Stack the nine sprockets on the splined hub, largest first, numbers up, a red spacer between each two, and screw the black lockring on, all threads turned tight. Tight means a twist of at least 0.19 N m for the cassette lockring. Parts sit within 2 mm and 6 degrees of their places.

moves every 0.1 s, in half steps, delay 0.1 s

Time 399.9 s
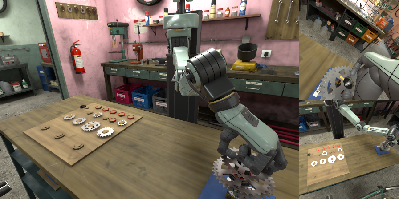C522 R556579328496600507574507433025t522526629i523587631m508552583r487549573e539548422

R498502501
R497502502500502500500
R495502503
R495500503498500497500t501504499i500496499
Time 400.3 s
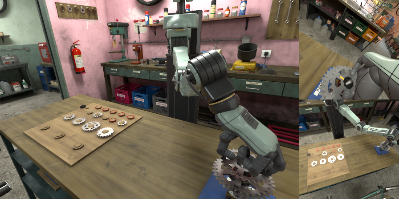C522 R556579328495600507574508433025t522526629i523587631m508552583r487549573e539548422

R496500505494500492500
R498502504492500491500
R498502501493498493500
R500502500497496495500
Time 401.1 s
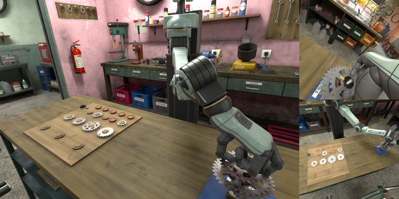C522 R556580328501600502576500435025t522526629i522587631m508552583r487549573e537553424

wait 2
R500502500
R500508500
R500514500
R500516500
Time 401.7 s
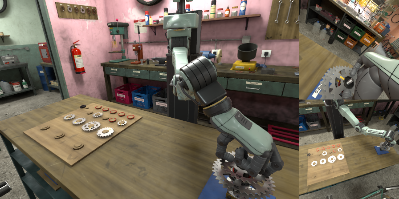C522 R556581328501600501576500435025t522526629i522586631m508552583r487549573e537553424

R500514500
R500510500
hold
hold
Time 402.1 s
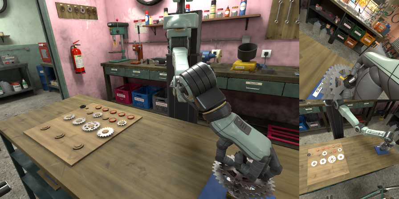C522 R556584328501600501576500435025t522526629i522586631m508552583r487549573e537554424

hold
R500500500t500502499i500498499
Rt500501500i500499500
Rt500499500i500501500
hold
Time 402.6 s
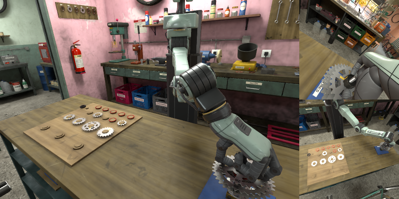C522 R556584328501600501576500435025t522525629i522586631m508552583r487549573e537555424

Rt500498500i500502500
Rt500498500i500502500
Rt499496501i499503501
Ri499503501m500500501r500500501
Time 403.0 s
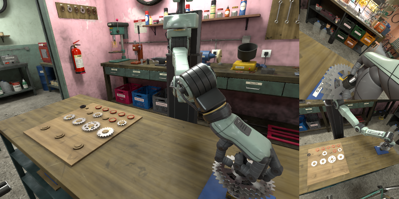C522 R556584328501600501576500435028t522523630i522589631m508552583r487549573e537555424

Rt500499501m500500504r500499504
Rm500500505r500499505
R501498502t500501500m500500505
R499492503r500500502
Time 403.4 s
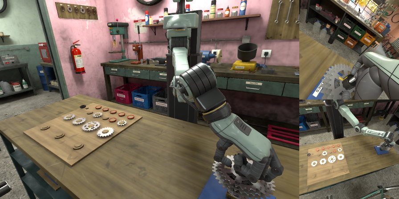C522 R556584328501600501576500435031t522522631i521591632m508552587r487548578e537555424

R498488501
R500488500r500500501
R500492500
hold
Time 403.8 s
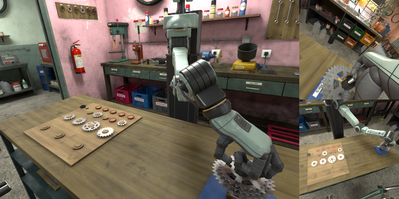C522 R556582328501600501576500435031t522522631i521591632m508552589r487548579e537554424

hold
hold
R500496500
R500488500e500486500
R500476500e500472500
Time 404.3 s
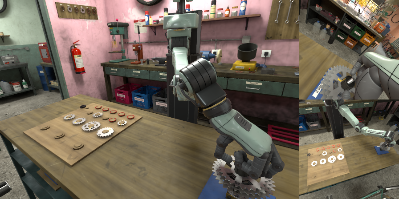C522 R556581328501600502576500435031t522522631i521591632m508552589r487548579e537554424

R500464500e500462500
R501454502e499456498
R500444500e499450498
R500444500e499450498
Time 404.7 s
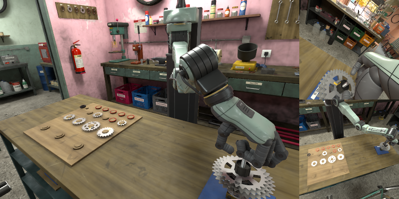C522 R556572328501600502576500435031t522522631i521591632m508552589r487548579e537546424

R500450500e499452498
R500458500e500456500
R500460500e500458500
R500458500e500458500
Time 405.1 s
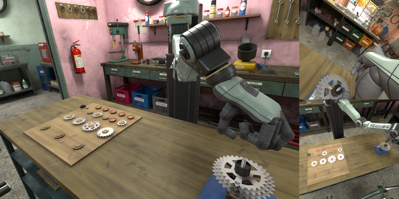C522 R556561328501600501576500435031t522522631i521591632m508552589r487548579e537535423

R500456500e500458500
R500460500e500458500
R500458500e500458500
R500460500e500460500
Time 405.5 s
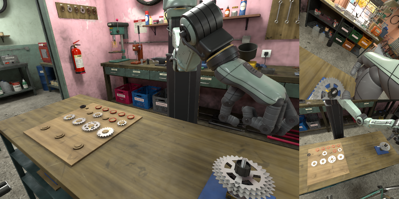C522 R556552328501600501576500435031t522522631i521591632m508552589r487548579e537525423

R500460500e500460500
R498462501e498460501
R500468500e499464503
R500482500e499476503
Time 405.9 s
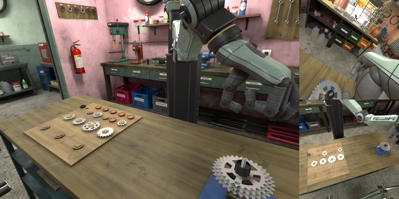C522 R556544328501600501576500435031t522522631i521591632m508552589r487548579e537516424

hold
hold
hold
hold
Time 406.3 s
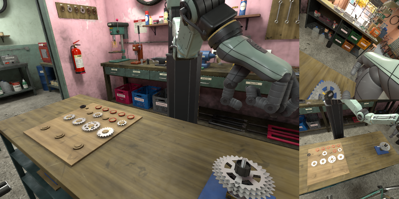C522 R556542328501600501576500435031t522522631i521591632m508552589r487548579e537513424

hold
R491498516
R482500530
R469508543500506500500
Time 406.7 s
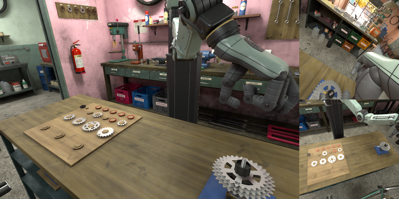C522 R555542330501600501576500435031t522522631i521591632m508552589r487548579e536515424

R460512554502510499500
R457518564502514499500
R454524571500518500500
R450532576500520500500
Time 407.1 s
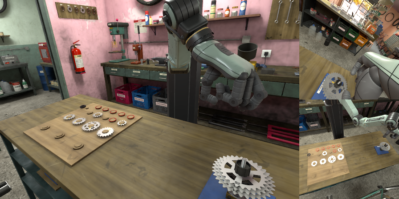C522 R546545343502600500570499428031t522522631i521591632m508552589r487548579e533529432

R445536582503522501500
R439540588503524501500
R438542589503526501500
R439542591503526501500
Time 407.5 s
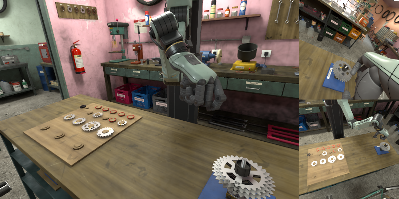C522 R533553361502600499556499417031t522522631i521591632m508552589r487548579e529547447

R439542591502526499500
R439544591503526501500
R439542591503526501500
R439542591503526501500
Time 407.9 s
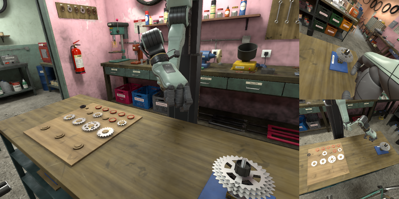C522 R522561379502600499540498409031t522522631i521591632m508552589r487548579e526561465

R438542589501524502500
R438542589501524502500
R438542589503526501500
R439542591503526501500
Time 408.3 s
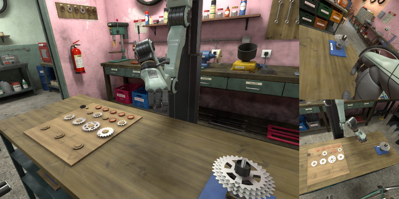C522 R506571401502600498520498402031t522522631i521591632m508552589r487548579e527571484

R439542591501526502500
R438542589501526502500
R438542589503526501500
R438544589501526502500
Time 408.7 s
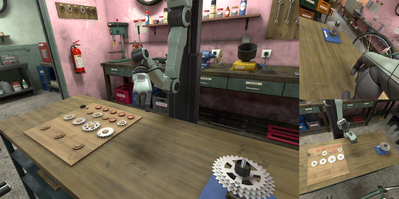C522 R493580421501600498500498400031t522522631i521591632m508552589r487548579e531577501

R438544589501526502500
R439542591501526502500
R439542591502526503500
R438544589504526502500
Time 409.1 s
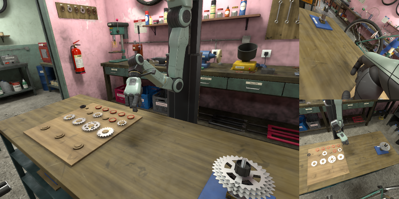C522 R481588439501600497483497402031t522522631i521591632m508552589r487548579e539579513

R444548580503524501500
R453552566501520502500
R471550542502512503500
R488538518504506502500
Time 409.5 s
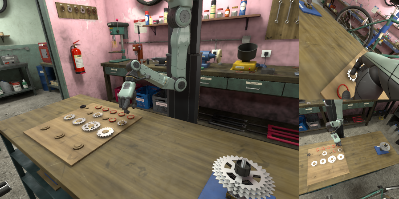C522 R469599457500600497465498406031t522522631i521591632m508552589r487548579e546579518

R496522505
R497508499
hold
hold
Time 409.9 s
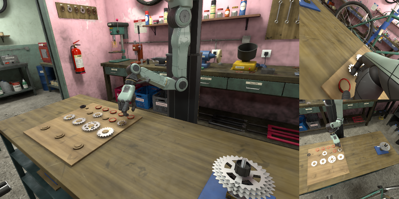C522 R468603458500600499463499407031t522522631i521591632m508552589r487548579e548579519

R500506500498500501500
R500514500
R498522501
R498526501
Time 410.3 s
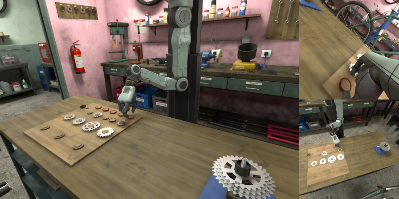C522 R468605458499600498464498407031t522522631i521591632m508552589r487548579e549579520

R500522500
R500514500
R500506500
hold
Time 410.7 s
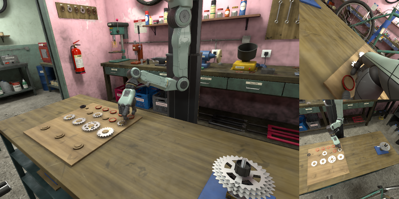C522 R468609459499600498464498407031t522522631i521591632m508552589r487548579e550579520

hold
Rt500501498i500498499
Rt501504498i501495499
Ri501495499
Rt500503500
Rt500502500i501495500
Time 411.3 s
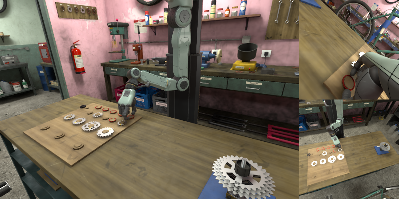C522 R468610459499600498464498407025t522525629i522587631m508552589r487548579e550579520

Rt500504500i500495500
Rt500504500i500495500
Rt500500499i500499499
Rt500502499i500497499m500500499r500500499
